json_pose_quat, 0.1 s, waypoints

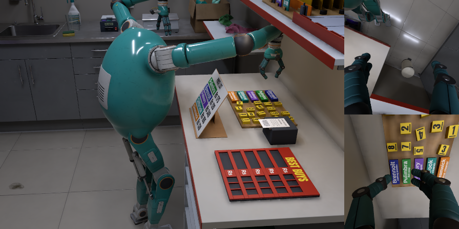R 585 -280 153, 0 0 -100, -94 35 0, 41, tips 0 -30 145, 12 28 147, -12 28 147. L 268 365 272, -1 0 -100, -3 100 0, 126, tips 0 75 145, 12 -74 147, -12 -74 147. Base. Camera -587 -1645 822, 37 81 -46, 91 -42 -1
{"right": {"position": [0.585, -0.280, 0.153], "rotation": [0.002, -0.569, 0.822, -0.001], "gripper": 0.041, "thumb": [0.000, -0.030, 0.145], "index": [0.012, 0.028, 0.147], "middle": [-0.012, 0.028, 0.147]}, "left": {"position": [0.268, 0.365, 0.272], "rotation": [0.007, 0.013, -1.000, 0.000], "gripper": 0.126, "thumb": [0.000, 0.075, 0.145], "index": [0.012, -0.074, 0.147], "middle": [-0.012, -0.074, 0.147]}, "base": [0.000, 0.000, 0.000]}

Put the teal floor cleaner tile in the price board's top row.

{"right": {"position": [0.566, -0.263, 0.135], "rotation": [0.002, -0.568, 0.823, -0.001], "gripper": 0.042, "thumb": [0.000, -0.031, 0.146]}, "left": {"position": [0.269, 0.364, 0.272], "rotation": [0.006, 0.014, -1.000, -0.001]}}
